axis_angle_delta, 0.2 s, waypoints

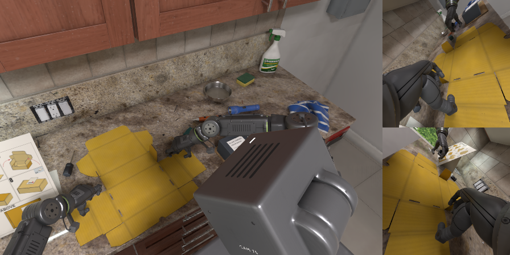R 538 -154 69, 8 17 -98, 46 87 18, 30, tips 13 10 91, 13 68 92, 5 37 63, -8 34 55, -18 33 50. L 533 184 71, 8 -17 -98, -49 85 -19, 30, tips 13 -10 91, 13 -68 91, 5 -37 63, -8 -34 56, -18 -33 50. Base. Camera 43 165 868, 55 -42 -73, -57 -82 4

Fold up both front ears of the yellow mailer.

right position: -7.3 -0.4 -3.3; rotation: -0.85 0.28 0.45 2.3; gripper: 3.0; thumb: 0.0 0.0 -0.1; index: 0.0 0.0 0.0; middle: 0.0 0.0 0.0; ring: 0.0 0.0 0.0; little: 0.0 0.1 0.0
left position: -7.2 0.1 -3.4; rotation: 0.85 0.25 -0.45 2.2; gripper: 3.0; thumb: 0.0 0.0 0.0; middle: 0.0 0.1 0.0; ring: 0.0 0.0 0.0; little: 0.0 0.0 0.0
base: 0.0 0.0 0.0
